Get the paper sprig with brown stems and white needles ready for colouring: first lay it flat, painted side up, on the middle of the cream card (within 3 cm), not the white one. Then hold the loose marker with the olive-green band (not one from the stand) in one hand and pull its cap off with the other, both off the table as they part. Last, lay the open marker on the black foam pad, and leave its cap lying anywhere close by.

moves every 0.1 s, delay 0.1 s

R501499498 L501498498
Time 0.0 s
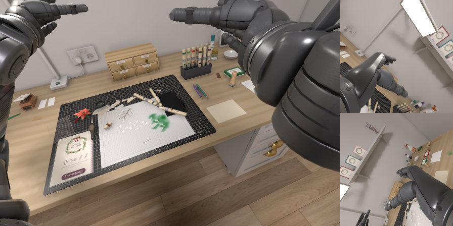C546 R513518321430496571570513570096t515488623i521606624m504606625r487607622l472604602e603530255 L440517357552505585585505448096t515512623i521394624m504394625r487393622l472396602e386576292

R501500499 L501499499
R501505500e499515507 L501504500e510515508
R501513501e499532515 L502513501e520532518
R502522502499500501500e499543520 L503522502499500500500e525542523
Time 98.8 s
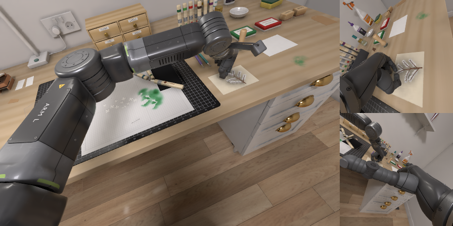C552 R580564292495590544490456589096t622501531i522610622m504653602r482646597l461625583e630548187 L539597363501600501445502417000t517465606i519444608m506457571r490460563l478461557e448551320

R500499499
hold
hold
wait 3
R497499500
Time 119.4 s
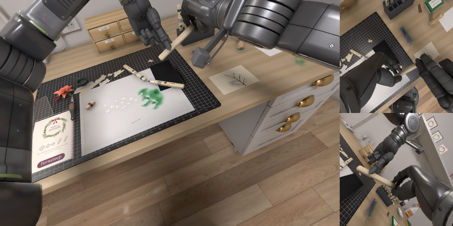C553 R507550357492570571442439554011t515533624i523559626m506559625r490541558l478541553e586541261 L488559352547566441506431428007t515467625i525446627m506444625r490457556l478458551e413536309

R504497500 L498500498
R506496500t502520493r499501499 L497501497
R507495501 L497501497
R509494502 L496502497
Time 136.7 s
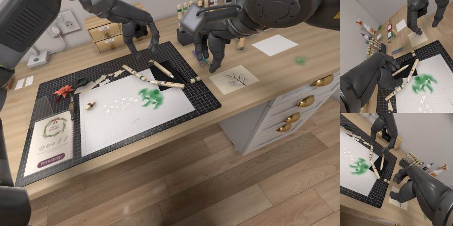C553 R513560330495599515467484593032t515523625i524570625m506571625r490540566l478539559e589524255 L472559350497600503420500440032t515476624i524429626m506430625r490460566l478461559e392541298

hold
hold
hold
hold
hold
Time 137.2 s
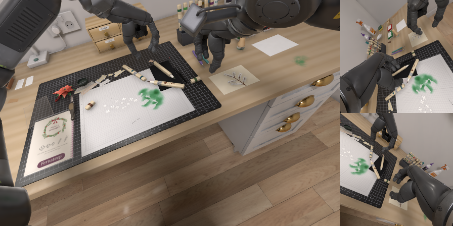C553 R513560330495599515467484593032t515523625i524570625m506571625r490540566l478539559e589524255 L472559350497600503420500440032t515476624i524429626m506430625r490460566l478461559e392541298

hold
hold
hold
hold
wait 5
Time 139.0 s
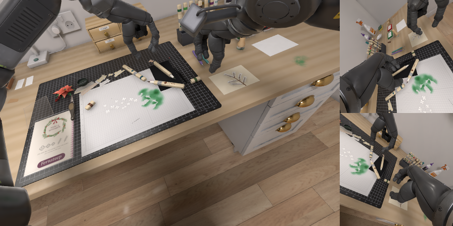C553 R513560330495599515467484593032t515523625i524570625m506571625r490540566l478539559e589524255 L472559350497600503420500440032t515476624i524429626m506430625r490460566l478461559e392541298

hold
hold
hold
hold
hold
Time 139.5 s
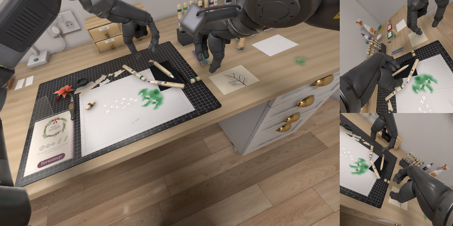C553 R513560330495599515467484593032t515523625i524570625m506571625r490540566l478539559e589524255 L472559350497600503420500440032t515476624i524429626m506430625r490460566l478461559e392541298

hold
hold
hold
hold
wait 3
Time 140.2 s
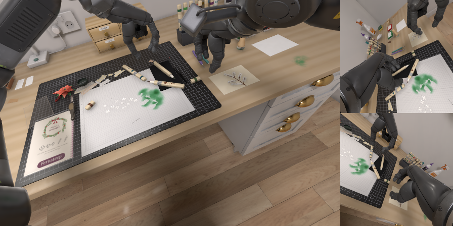C553 R513560330495599515467484593032t515523625i524570625m506571625r490540566l478539559e589524255 L472559350497600503420500440032t515476624i524429626m506430625r490460566l478461559e392541298

hold
hold
hold
hold
hold
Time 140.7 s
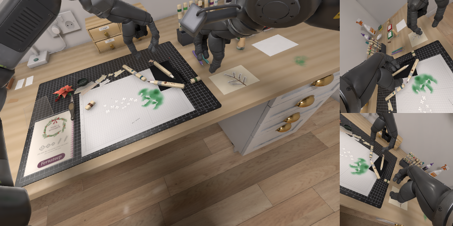C553 R513560330495599515467484593032t515523625i524570625m506571625r490540566l478539559e589524255 L472559350497600503420500440032t515476624i524429626m506430625r490460566l478461559e392541298

hold
hold
hold
hold
hold
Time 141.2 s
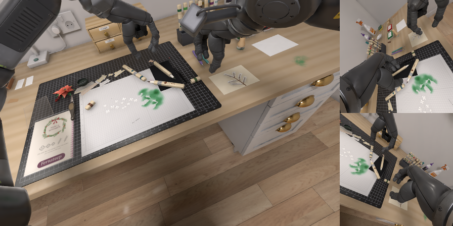C553 R513560330495599515467484593032t515523625i524570625m506571625r490540566l478539559e589524255 L472559350497600503420500440032t515476624i524429626m506430625r490460566l478461559e392541298

hold
hold
hold
hold
hold
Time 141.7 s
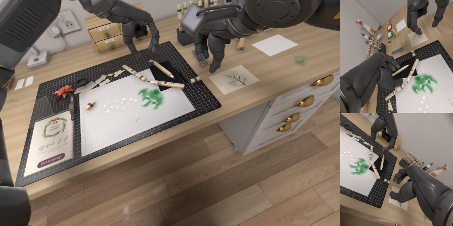C553 R513560330495599515467484593032t515523625i524570625m506571625r490540566l478539559e589524255 L472559350497600503420500440032t515476624i524429626m506430625r490460566l478461559e392541298

hold
hold
hold
hold
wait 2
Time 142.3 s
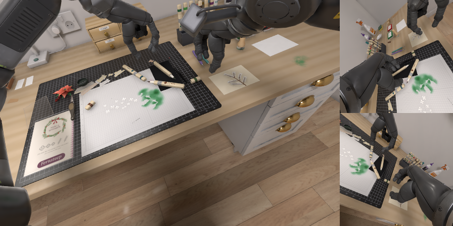C553 R513560330495599515467484593032t515523625i524570625m506571625r490540566l478539559e589524255 L472559350497600503420500440032t515476624i524429626m506430625r490460566l478461559e392541298

hold
hold
hold
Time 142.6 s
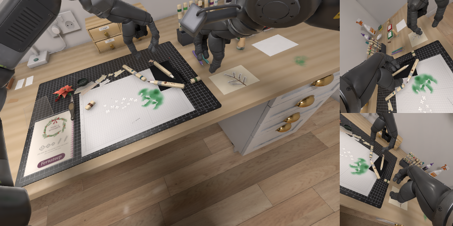C553 R513560330495599515467484593032t515523625i524570625m506571625r490540566l478539559e589524255 L472559350497600503420500440032t515476624i524429626m506430625r490460566l478461559e392541298

hold
hold
hold
hold
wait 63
done
